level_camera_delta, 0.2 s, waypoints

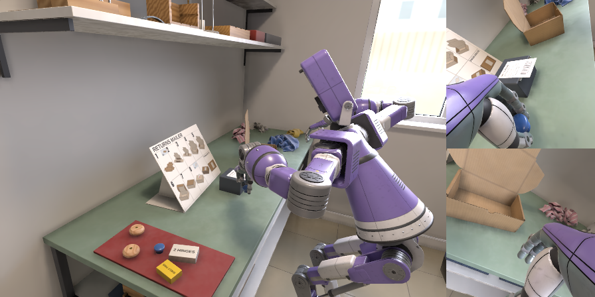R 549 460 1435, -1 100 -1, -80 0 60, 59, tips 15 10 124, 21 84 125, 4 84 125, -12 84 122. L 110 502 918, 9 100 0, 23 -2 -97, 19, tips 15 -28 124, 24 -61 126, 7 -63 125, -10 -42 57. Base. Camera 1410, 1 34 94, 100 -2 0

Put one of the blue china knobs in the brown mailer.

R501500500501499500501t500500500m500500500r500500500 L535493595500501499486t500492499i499504499m500505498r500500500 B500499500
